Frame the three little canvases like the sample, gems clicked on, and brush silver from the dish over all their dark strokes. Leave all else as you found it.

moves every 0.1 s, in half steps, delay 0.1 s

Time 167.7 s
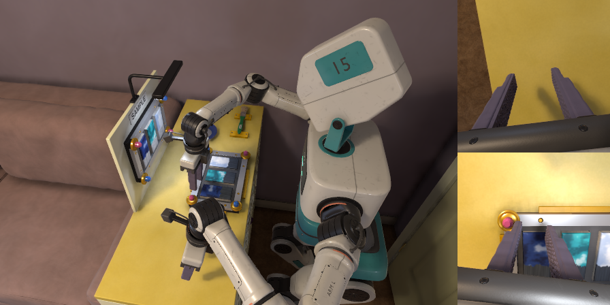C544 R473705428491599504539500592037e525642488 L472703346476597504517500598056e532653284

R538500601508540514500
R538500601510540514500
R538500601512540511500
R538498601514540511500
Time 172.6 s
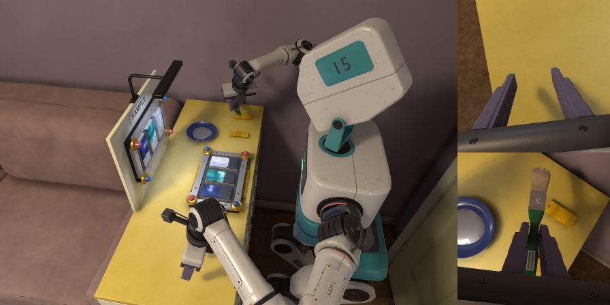C544 R505694518487590541595499532017e573639536 L472703346476597504517500599056e531653284

R468504470477446486500
R468504470478446483500
R471502471482444482500
R473500472484444480500
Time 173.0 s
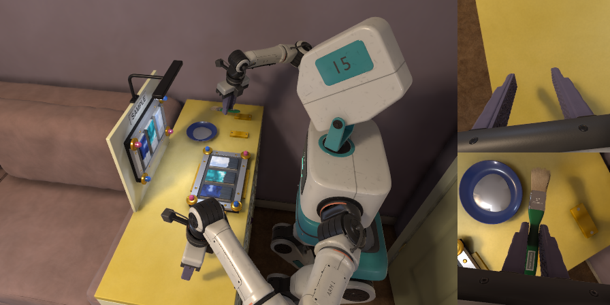C544 R497694511486598515570499572017e571642536 L472703346476597504517500599056e531653284

R473500472487446479500
R476500474489448478500e447490470
R482500480492456481500
R486500487496466487500
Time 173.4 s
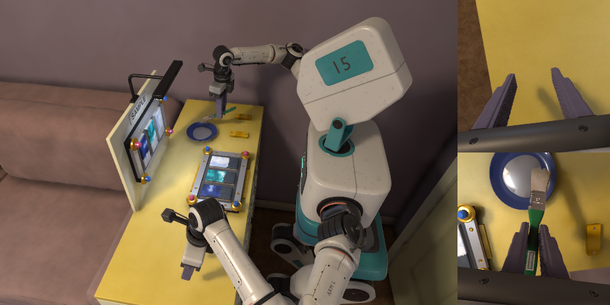C544 R491694505499600501535500594017e560640530 L472703346476597504517500599056e531653284

R492500494498482492500
hold
R500500500
hold
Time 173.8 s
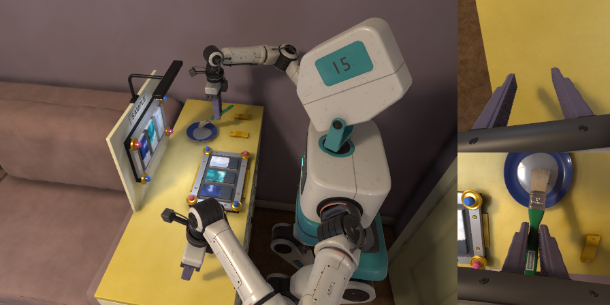C544 R490694504504600499524500597017e557640529 L472703346476597504517500599056e531653284

R500504500
R499522498
R499540496499500498500
R501536498
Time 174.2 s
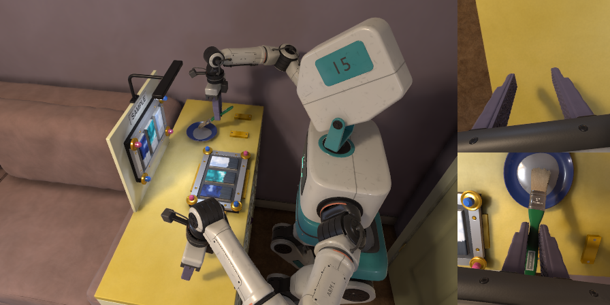C544 R490696504504600500524499597017e557641529 L472703346476597504517500599056e531653284

R504524499
R512510497
R517504495
R520500496
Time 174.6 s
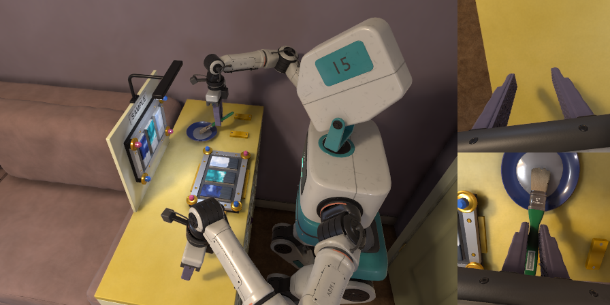C544 R491702503505600499524500597017e558644531 L472703346476597504517500599056e531653284

R518496497499500498500
R513474496
R507452496e502476491
R506444484e500470485
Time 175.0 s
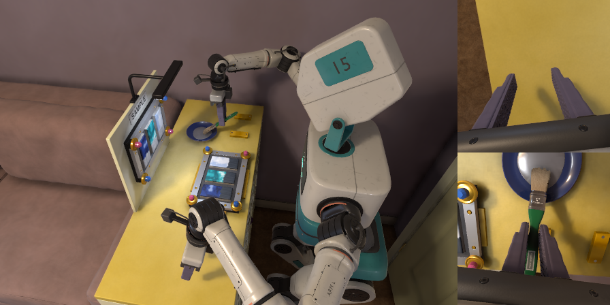C544 R495698502505600499524500597017e560642531 L472703346476597504517500599056e531653284

R509448468502498499500
R514462442500496500500
R519478417
R520492406498496499500
